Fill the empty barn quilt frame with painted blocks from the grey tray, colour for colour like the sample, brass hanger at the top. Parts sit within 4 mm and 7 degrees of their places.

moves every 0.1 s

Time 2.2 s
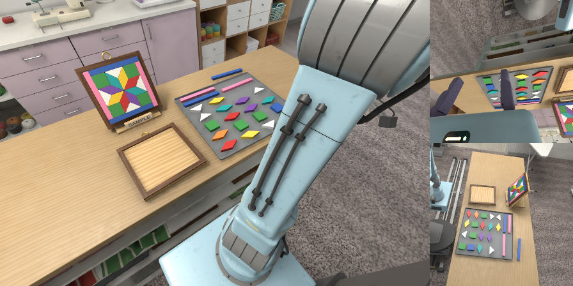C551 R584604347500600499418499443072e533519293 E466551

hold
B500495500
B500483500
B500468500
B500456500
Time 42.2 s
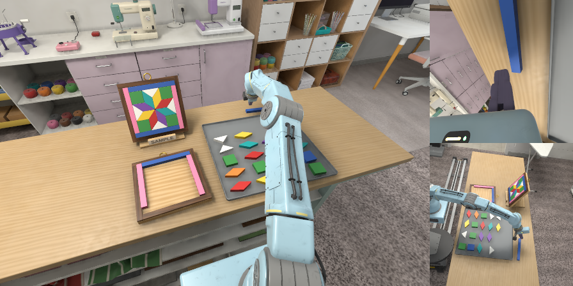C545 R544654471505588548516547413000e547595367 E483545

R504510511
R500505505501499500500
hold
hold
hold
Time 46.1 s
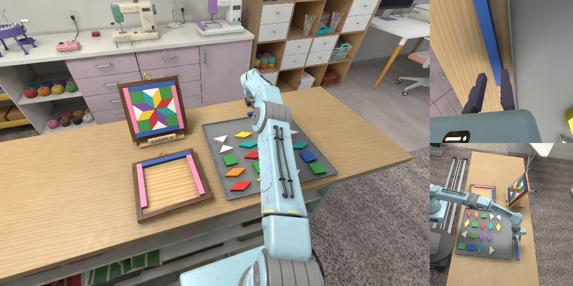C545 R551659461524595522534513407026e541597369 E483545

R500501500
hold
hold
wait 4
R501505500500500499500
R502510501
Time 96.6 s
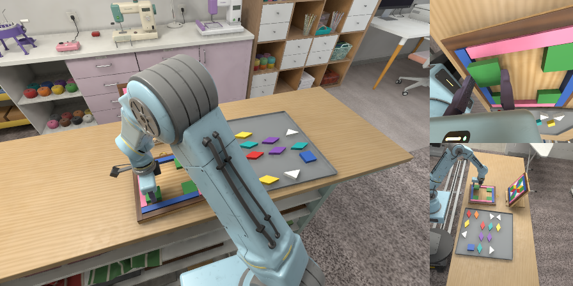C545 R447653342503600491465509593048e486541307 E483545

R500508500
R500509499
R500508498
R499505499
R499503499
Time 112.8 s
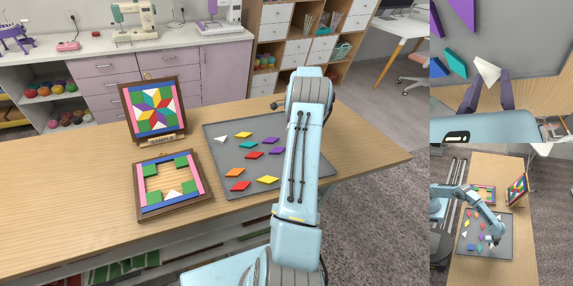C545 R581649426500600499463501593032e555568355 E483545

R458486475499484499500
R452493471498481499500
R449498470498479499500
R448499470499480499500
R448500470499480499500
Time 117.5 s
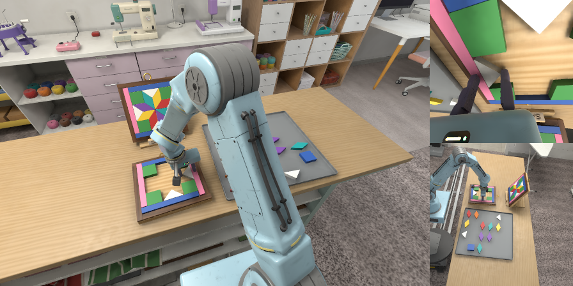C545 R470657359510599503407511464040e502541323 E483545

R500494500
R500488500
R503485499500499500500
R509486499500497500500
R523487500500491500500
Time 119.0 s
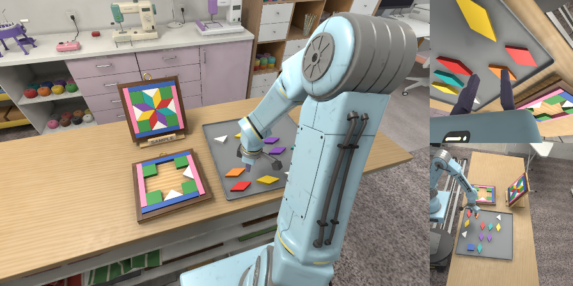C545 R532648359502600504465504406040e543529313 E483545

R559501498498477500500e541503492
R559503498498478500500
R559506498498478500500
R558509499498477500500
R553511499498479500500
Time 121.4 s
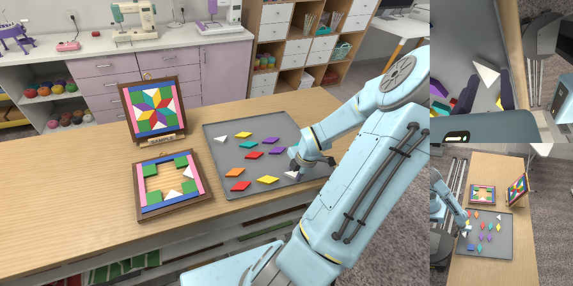C545 R575660359499600499523499403040e577540315 E483545

R500502500
hold
hold
R500499500500500500487
hold
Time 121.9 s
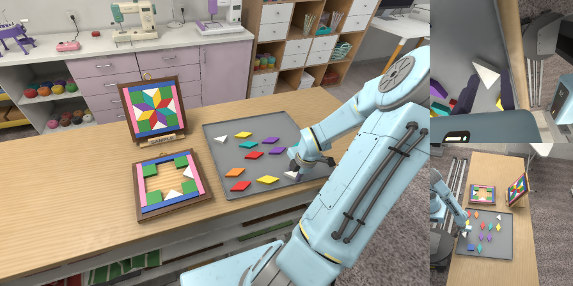C545 R575661359499600499523499403040e578540315 E483545

R500500500
hold
hold
hold
R500500500500500500490
hold
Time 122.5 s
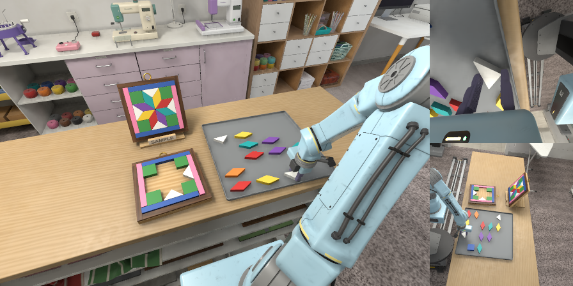C545 R575661359499600499523499403033e578540315 E483545

hold
R500492500
R499483500
R495476499500499500500
R489473499500496500500
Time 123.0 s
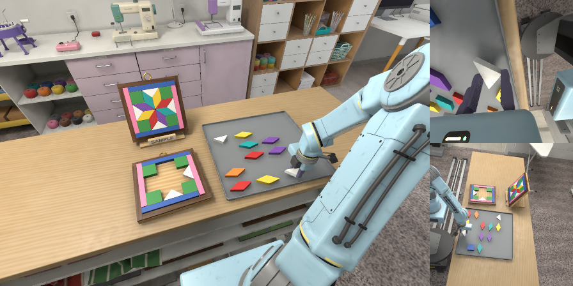C545 R574654359499600499524500403032e575537310 E483545

R475474499501491500500
R461479498501486501500
R448487498501480501500
R441494497501477501500
R438499497501477501500
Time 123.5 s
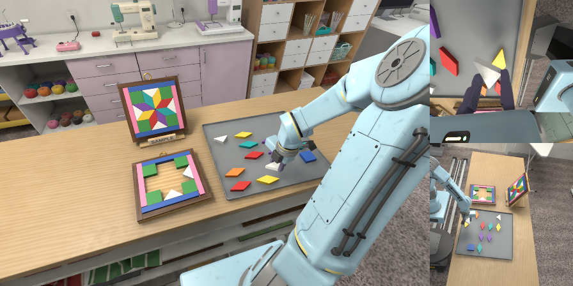C545 R552645357499600501551502414032e564530305 E483545

R436500497501476501500
R438500498501477501500
R437500497501476502500
R437501497500476502500
R437501497500476502500e484508523
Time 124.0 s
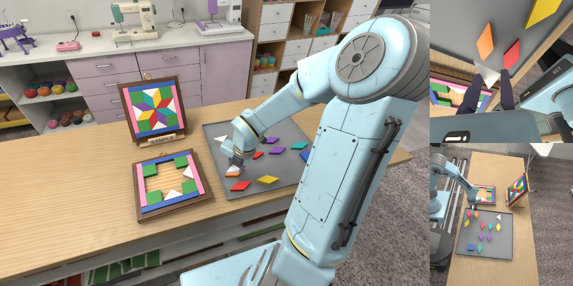C545 R517645355496600502584504446032e553531313 E483545

R437500498501477502500e482509524
R438499497501477502500e479510525
R437500497500477502500e476513526
R437501497500476502500e473516527
R437502496500476502500e471518528
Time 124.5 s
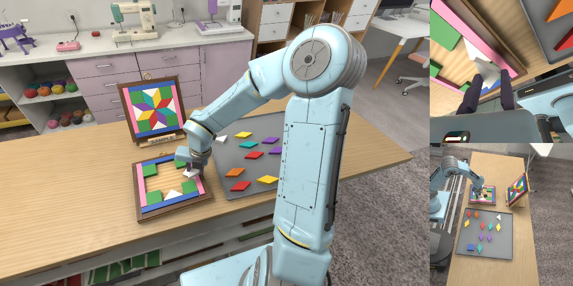C545 R483645353492600499599507488032e540537327 E483545

R437505496500477502500e468521529
R439508497500477502500
R443509497500478502500
R453509497500482502500
R465509498500487501500
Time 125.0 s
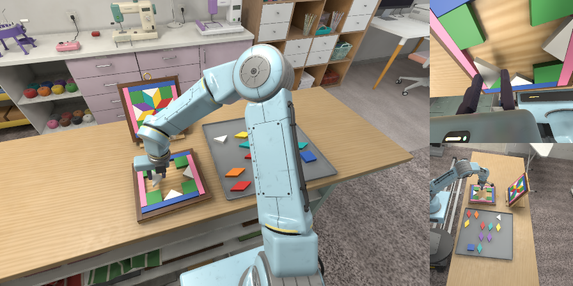C545 R452649351490599495595510529032e522550341 E483545

R481507499500493501500
R491505500500497501500
hold
hold
hold
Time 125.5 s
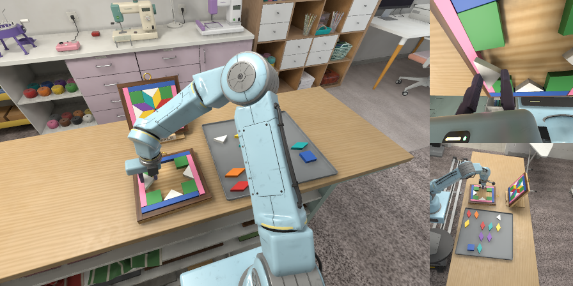C545 R446651350490599495593511535032e518553343 E483545

hold
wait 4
R499502500
R498504500500500501500
R499507500
R500508500
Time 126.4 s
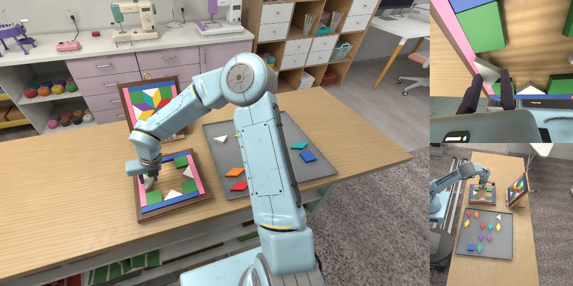C545 R446653350489599495593512535032e517554344 E483545

R499508500
R499508500
R499506500
hold
hold
R500500500
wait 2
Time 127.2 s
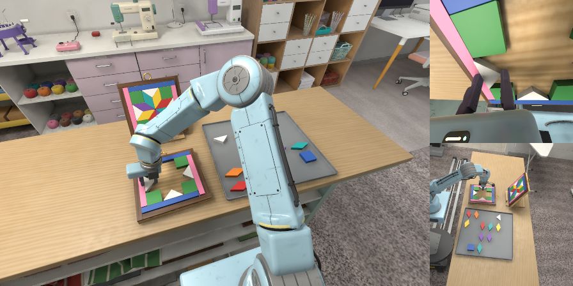C545 R445656350489599495593512535032e516556345 E483545

R500500500500500500510
R500500500500500500507
hold
hold
hold
hold
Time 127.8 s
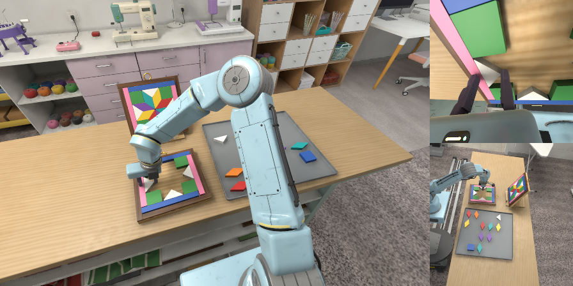C545 R445656350489599495593512535040e516556345 E483545

R501494500
R502488500
R504486502501502500500
R507487507501506500500
R517489516500513499500
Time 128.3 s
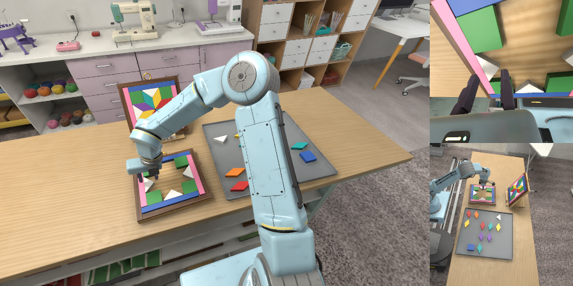C545 R447651352489599496594512531040e519552342 E483545

R528491525500520498500
R537494533500526498500
R543497537500530498500
R546499540500532498500
R545500540500532498500
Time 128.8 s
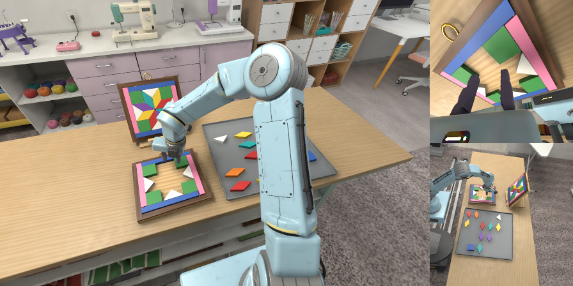C545 R467648370492600501598508482040e530548340 E483545

R545500539499532497500
R545501539499532497500e517503504
R545503539499532498500
R545506539499532498500
R543508537498531498500
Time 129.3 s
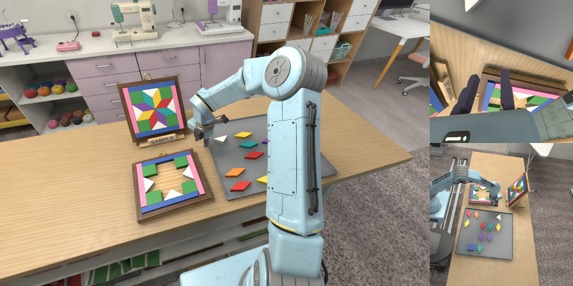C545 R491650392497600502570503429040e538550343 E483545

R541510535498529499500
R534511530499524499500
R525510522499518499500
R514507512499510499500
R506505506500504500500
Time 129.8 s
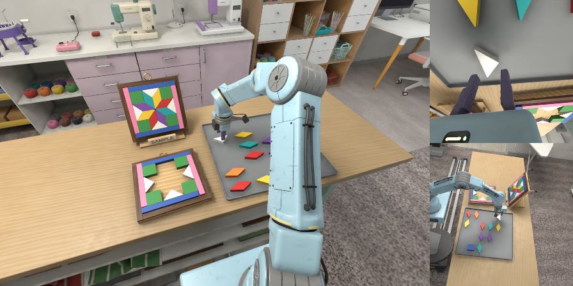C545 R507655406499600499537499407040e542557348 E483545

hold
R501501500
hold
R500500500
hold
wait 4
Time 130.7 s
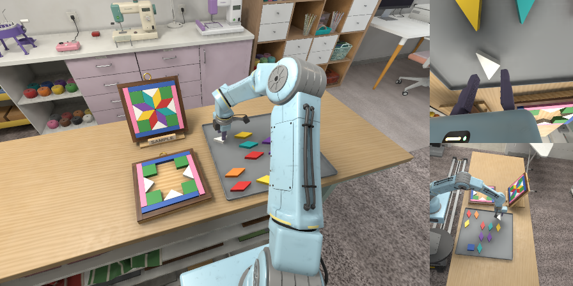C545 R508655406499600499536500407040e543557349 E483545

R501506500
R501511501500500499500
R501512501
R500510500
R500507500
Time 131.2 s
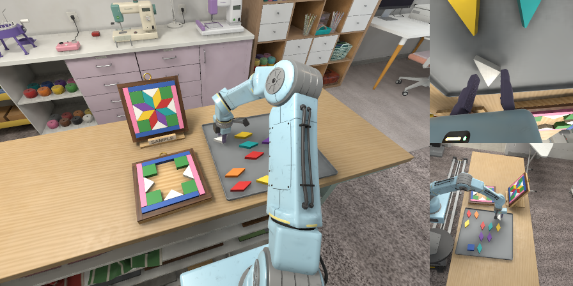C545 R508660406500600499536499407040e542559350 E483545

R500504500
hold
hold
R500500500500500500487
hold
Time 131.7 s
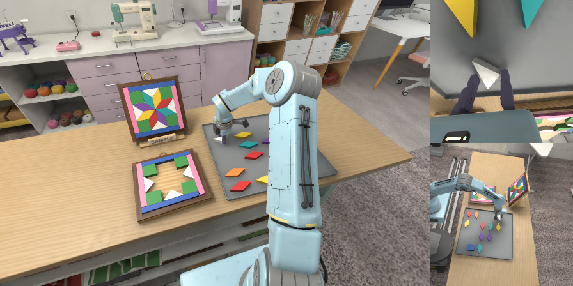C545 R508661406500600499536499407037e542560351 E483545

hold
hold
hold
hold
R500500500500500500490
hold
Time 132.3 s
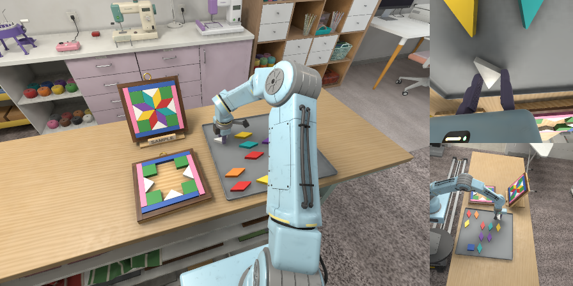C545 R508661406500600499536499407033e542560351 E483545

hold
hold
hold
R500492500
R499483500
R497476498
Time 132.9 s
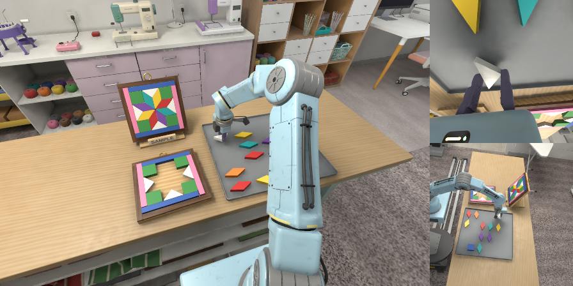C545 R508656406500600499536499407032e542558349 E483545

R492474494
R481477487501500501500
R470482479502500501500
R461489473502500500500
R455494468502500501500
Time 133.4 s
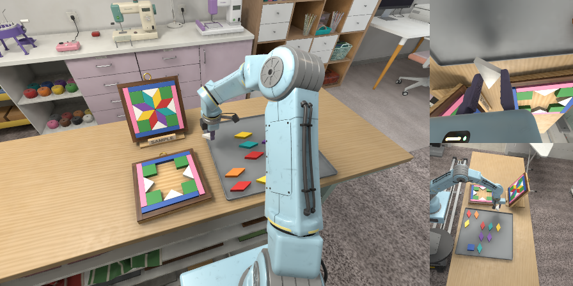C545 R493647396499600502536502407032e536549342 E483545

R452498466502500501500
R453500467503500501500e476491489
R452502467503500501500
R453504467502500501500
R453506467502500501500
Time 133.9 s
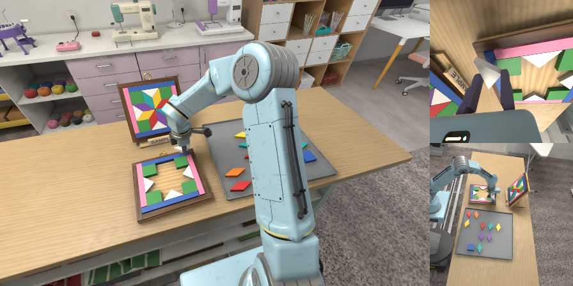C545 R470647379498600507536507407032e522545335 E483545

R457507470503500501500
R464507475
R474506482501500501500
R486505490501500501500
R494504495
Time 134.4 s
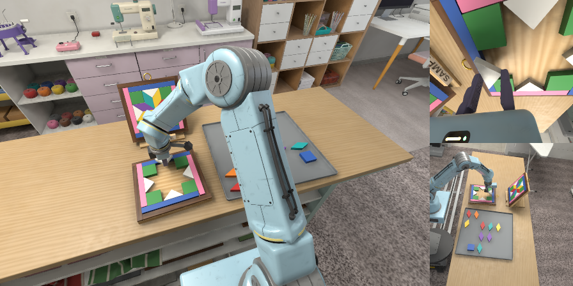C545 R453651367496599510536511407032e509545332 E483545

R498502499
hold
hold
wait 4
R500503500
R501506500500500499500
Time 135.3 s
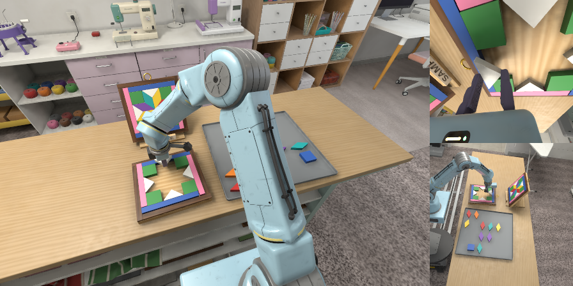C545 R453652367496599510536511407032e509546332 E483545

R501508500
R500508500
R500508501
R500508501
R500506501
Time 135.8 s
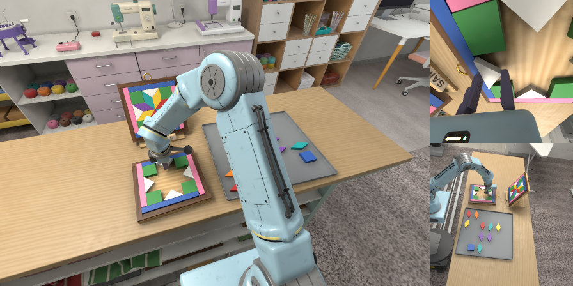C545 R453656367497599510536511407032e507548334 E483545

hold
hold
R500500500
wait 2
R500500500500500500510
R500500500500500500507
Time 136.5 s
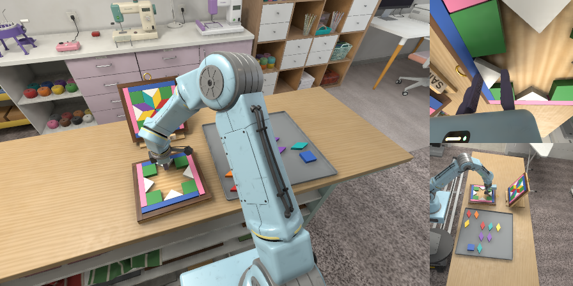C545 R453657367497599510536511407032e506548334 E483545

hold
hold
hold
hold
R500494499
R501488499
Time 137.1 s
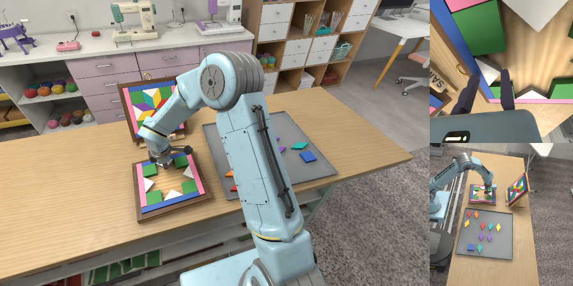C545 R453655367497599510536511407040e507548334 E483545

R505486501500501500500
R510487504499503500500
R523488509499505500500
R536490514498508500500
R549494519498510500500
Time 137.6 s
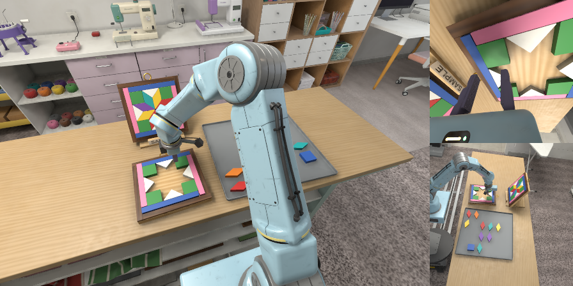C545 R463649371498600509529509405040e515543332 E483545

R555498522498511499500
R557499522498512499500
R558500523497512500500
R560500523497513500500
R559501523498513500500e533504505
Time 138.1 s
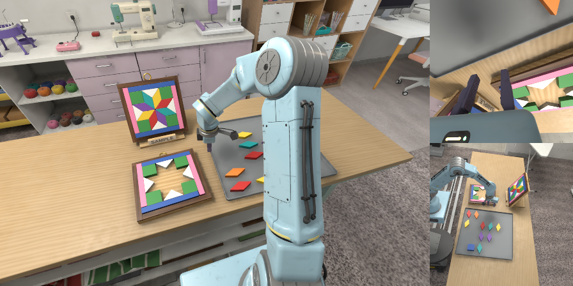C545 R497648384500600504504504400040e532542333 E483545

R558503523498512500500
R559506523498512500500
R557509523498512500500
R553511521498511500500
R542511517498509500500
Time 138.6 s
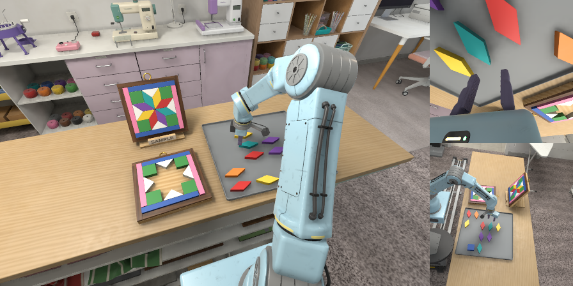C545 R527653397500600500482500402040e548547338 E483545

R531510512499507500500
R518508507499504500500
R509506504
hold
hold
